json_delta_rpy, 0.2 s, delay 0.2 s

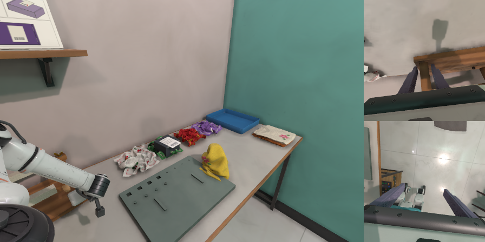R 416 -145 416, 0 0 -100, 0 -100 0, 128. L 165 748 44, -12 77 -62, -99 -15 0, 44. Base. Head 49 24. Camera 131 69 613, 60 69 -41, 75 -66 0

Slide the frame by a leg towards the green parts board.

{"left": {"position": {"x": -0.3, "y": 0.0, "z": -0.4}}}
